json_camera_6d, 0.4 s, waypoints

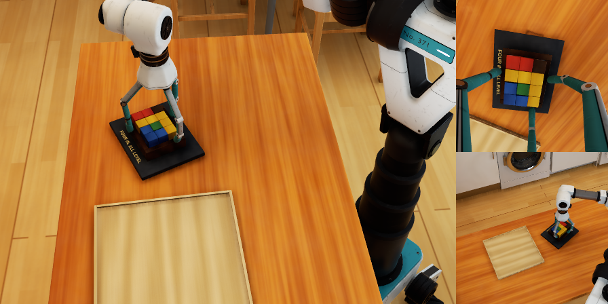R -149 -63 1382, 1 65 76, 99 -11 8, 101, tips 0 -77 199, 37 22 200, -44 25 199. Base. Camera 1050, 0 -66 -75
{"arm": {"position": [-0.149, -0.063, 1.382], "rotation": [-0.129, -0.756, 0.641, 0.992, -0.105, 0.076], "gripper": 0.101, "thumb": [0.000, -0.077, 0.199], "index": [0.037, 0.022, 0.200], "middle": [-0.044, 0.025, 0.199]}, "base": [0.000, 0.000, 0.000]}

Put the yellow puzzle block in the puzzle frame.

{"arm": {"position": [-0.149, -0.072, 1.372], "rotation": [-0.138, -0.750, 0.647, 0.990, -0.110, 0.083], "gripper": 0.115, "thumb": [0.000, -0.068, 0.199], "index": [0.058, 0.034, 0.200], "middle": [-0.058, 0.033, 0.199]}, "base": [0.000, 0.000, 0.000]}
